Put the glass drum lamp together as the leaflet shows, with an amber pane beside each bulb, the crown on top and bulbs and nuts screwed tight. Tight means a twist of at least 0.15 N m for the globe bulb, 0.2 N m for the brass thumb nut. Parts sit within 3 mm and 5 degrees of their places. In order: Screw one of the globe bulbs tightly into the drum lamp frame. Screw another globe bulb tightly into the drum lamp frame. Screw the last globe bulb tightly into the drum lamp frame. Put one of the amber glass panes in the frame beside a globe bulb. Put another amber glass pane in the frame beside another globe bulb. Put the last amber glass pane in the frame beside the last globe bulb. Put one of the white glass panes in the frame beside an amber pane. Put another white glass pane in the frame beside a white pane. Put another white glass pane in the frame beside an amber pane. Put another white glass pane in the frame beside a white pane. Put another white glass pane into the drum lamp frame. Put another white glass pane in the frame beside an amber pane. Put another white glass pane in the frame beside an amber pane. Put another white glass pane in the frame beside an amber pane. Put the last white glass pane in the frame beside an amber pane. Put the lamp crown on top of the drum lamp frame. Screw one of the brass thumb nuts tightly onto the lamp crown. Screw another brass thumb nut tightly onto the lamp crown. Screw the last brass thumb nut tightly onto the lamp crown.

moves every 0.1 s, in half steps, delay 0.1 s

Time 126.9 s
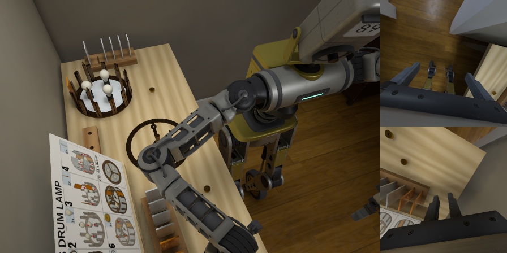C554 R529694278500600500584500446022e483655332 L636682311500600501406500466110e669595367

B498500473
R498500500 B498500461
B498500449
R498500502 L498500500 B498500440
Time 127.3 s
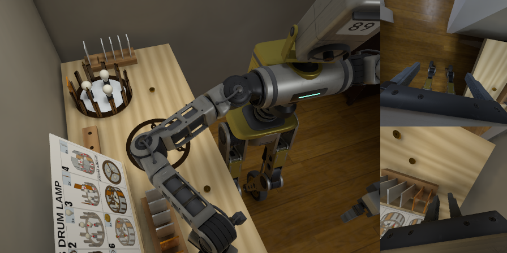C554 R516693286500600500579500438022e477655341 L626682309500600500403500474110e665595362

B497500432
R498502500 L498500498 B496501428
B496501425
B497500425
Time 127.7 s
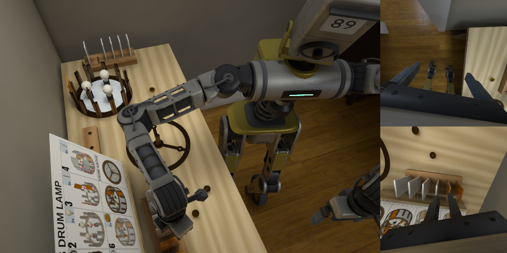C554 R491694305500600500564500423022e465655366 L603682304500600500400500495110e654595349

B497500428
B497500434
B497500441
R502498500 B497500450
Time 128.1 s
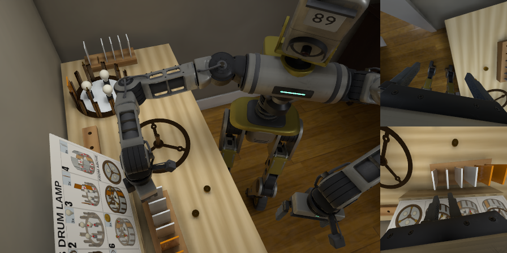C554 R470694329500600500547500412022e458655395 L580682305500600500401500516110e638595337

B498500461
L502500500 B499500474
R502500498 B499500488
R502500496 L504500498
